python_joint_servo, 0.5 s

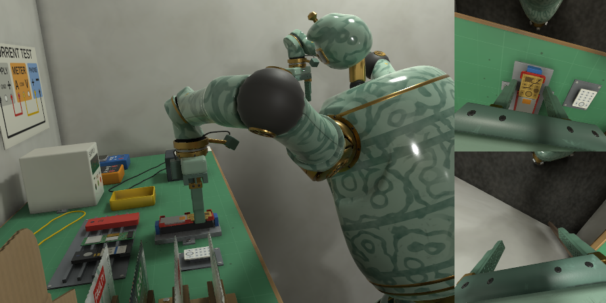R joints 147 51 -106 74 -126 141 149, 579 -384 167, 0 0 -100, 0 100 0, 110. L joints 63 123 -33 137 146 -99 104, 329 417 42, 0 1 -100, -75 66 0, 54. Torso joints 130. Base. Camera -296 995 338, 66 -72 -20, -75 -66 -10
right.servo_j([2.574, 0.888, -1.842, 1.299, -2.200, 2.464, 2.597])
right.gripper.move(0.110)
left.servo_j([1.092, 2.144, -0.571, 2.393, 2.553, -1.724, 1.807])
left.gripper.move(0.054)
torso.move(0.130)
base.move(0.000, 0.000, 0.000)

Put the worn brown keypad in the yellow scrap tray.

left.servo_j([1.091, 2.143, -0.570, 2.393, 2.554, -1.724, 1.807])
left.gripper.move(0.035)
